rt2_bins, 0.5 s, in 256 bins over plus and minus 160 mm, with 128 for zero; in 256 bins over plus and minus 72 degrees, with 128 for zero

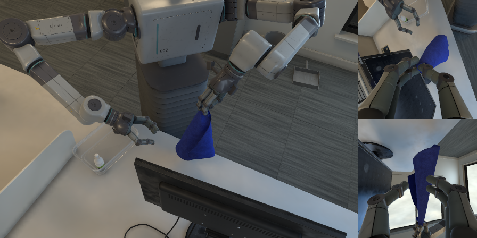R 446 -228 233, 42 77 -47, -89 46 -3, 36, tips 0 -27 145, 12 26 146, -12 26 146. L 525 -72 425, 0 -46 -89, -28 85 -44, 0, tips 0 8 146, 12 -4 148, -12 -1 146. Camera 1004 -353 1080, -56 23 -79, 33 94 4

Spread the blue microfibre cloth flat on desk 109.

0 130 136 107 135 128 125 183 128 128 128 128 128 128 128 128 128 145 148 126 160 131 159 255 128 128 128 128 128 128 128 128 128
